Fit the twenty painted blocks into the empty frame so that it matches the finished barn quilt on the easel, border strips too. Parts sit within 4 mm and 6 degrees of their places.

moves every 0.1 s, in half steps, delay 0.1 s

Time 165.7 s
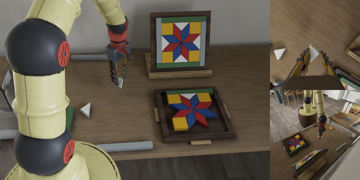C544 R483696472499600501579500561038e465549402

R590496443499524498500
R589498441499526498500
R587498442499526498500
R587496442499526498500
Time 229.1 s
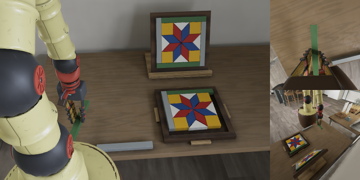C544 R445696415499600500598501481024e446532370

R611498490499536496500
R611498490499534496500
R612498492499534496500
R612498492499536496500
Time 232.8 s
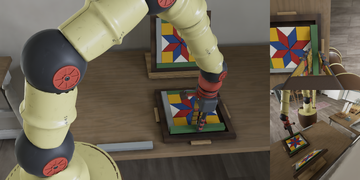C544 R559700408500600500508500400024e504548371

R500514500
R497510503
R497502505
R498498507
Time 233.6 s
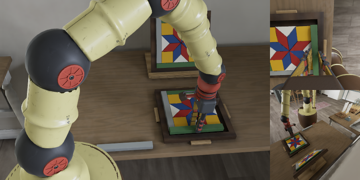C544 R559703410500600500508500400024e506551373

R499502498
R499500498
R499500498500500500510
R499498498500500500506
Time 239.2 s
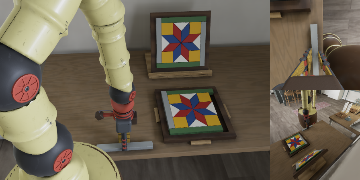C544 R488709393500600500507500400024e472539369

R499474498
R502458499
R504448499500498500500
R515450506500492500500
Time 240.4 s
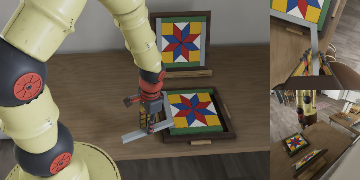C544 R510696403499600500541500409024e478535366

R580496533502464499500
R580496533502464499500
R583496533500464497500
R582496532500464497500
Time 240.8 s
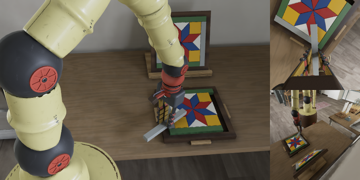C544 R528696410499600500564501423024e488539371

R580496533502464499500
R582494534502464499500
R580496533500464497500
R580496533502464496500
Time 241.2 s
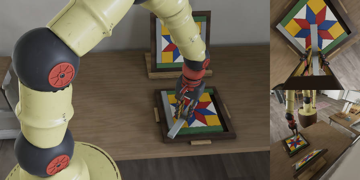C544 R548696419499600500584501446024e498545375

R580496533502464499500
R583496533502464499500
R583502533502464499500
R579504531502464499500
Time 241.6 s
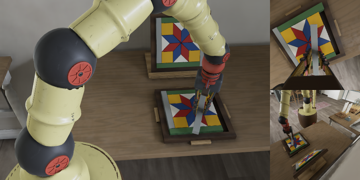C544 R566696427499600500596500471024e507553380

R576506531502464496500
R565504527502468496500
R550502521502472499500
R534500514502480499500
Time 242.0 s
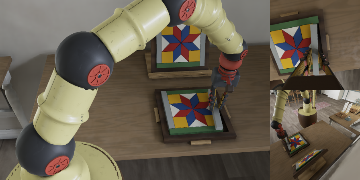C544 R583698434500600500600500497024e517563384

R518500506500490497500
R506496501500496497500
hold
hold
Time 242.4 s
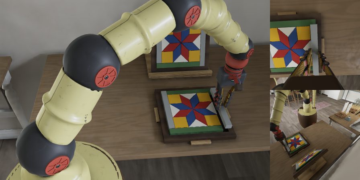C544 R588699436501600500600499507024e519566385

hold
hold
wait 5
R499504496
R499510496
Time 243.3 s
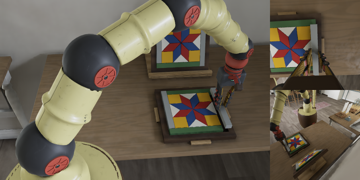C544 R588699436501600500600499507024e519566385

R497516497
R499514498
R494510499
R491502502
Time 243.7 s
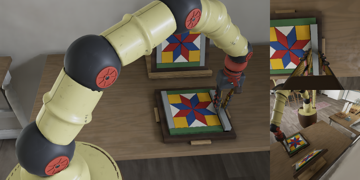C544 R588702436500600500600500507024e520568386

R490496500
R493496501
R494498499
R497500500
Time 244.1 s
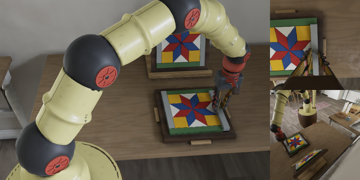C544 R587703436501600500600499507024e520568386

R497502500
R497502500
R497500500
R497498500500500500510
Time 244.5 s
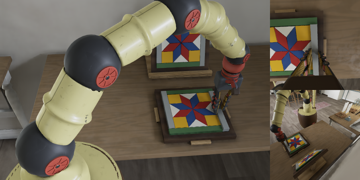C544 R587704436501600500600499507024e520569387

R497498500500500500506
hold
hold
hold
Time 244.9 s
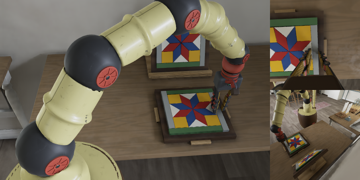C544 R587704436501600500600499507030e520569387

hold
hold
hold
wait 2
R499468498
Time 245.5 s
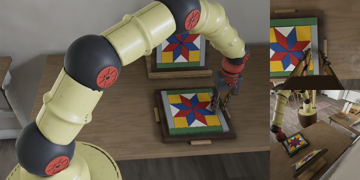C544 R587704436501600500600499507030e520569387

R497438497
R487408497
R473398496501500502540
R452400501501500502540
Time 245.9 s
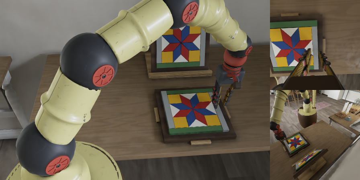C544 R586696436501600500600499507030e516562384

R436416503498500501540
R443446502498498501540
R466470499498500501540
R485490497500500503540
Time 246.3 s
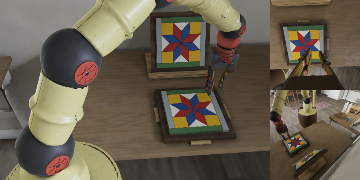C544 R575677437501600500600499508032e506550380

R496494498501500502540
R499496498500500500540
R497494497500500500540
R496496498500500500540
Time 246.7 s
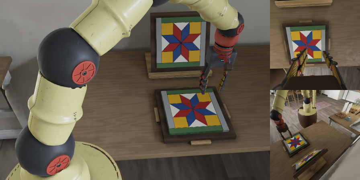C544 R574676437500600500600500507064e505548380

R497496497500500500540
R499496498500500500540
R499496498500500500540
R497496497500500500532
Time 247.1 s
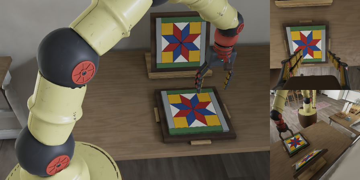C544 R573676437500600500600500507100e505548380

R497496497
hold
hold
hold
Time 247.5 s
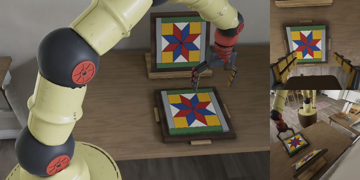C544 R573676437500600500600500507132e505548380

hold
hold
hold
hold
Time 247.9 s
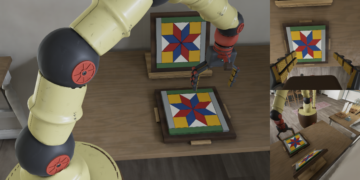C544 R573676437500600500600500507132e505549380

hold
hold
hold
hold
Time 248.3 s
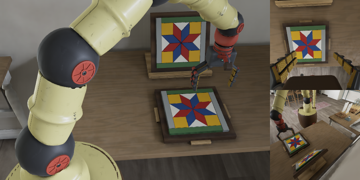C544 R573676437500600500600500507132e505548380

done
